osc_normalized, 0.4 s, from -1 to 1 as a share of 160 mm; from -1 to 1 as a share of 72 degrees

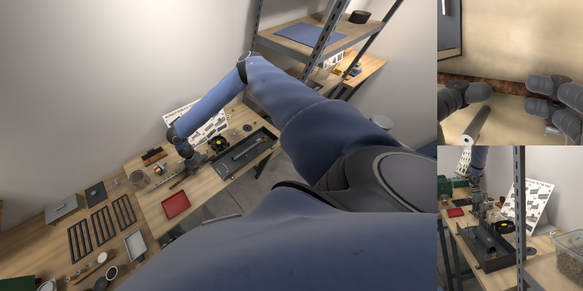R 575 -90 853, 6 -18 -98, -30 94 -18, 37, tips 0 -33 158, 15 27 158, -15 27 159. Base. Head -24 55. Camera 123 -36 1726, 52 -23 -82, -41 -91 0

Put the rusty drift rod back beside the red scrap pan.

[-0.074, 0.226, -0.023, 0.000, 0.000, 0.000, 0.42, 0.000, 0.000, 0.000, 0.000, 0.019, 0.009, 0.000, 0.017, 0.010, 0.000, 0.000, 0.000, 0.000, 0.000]
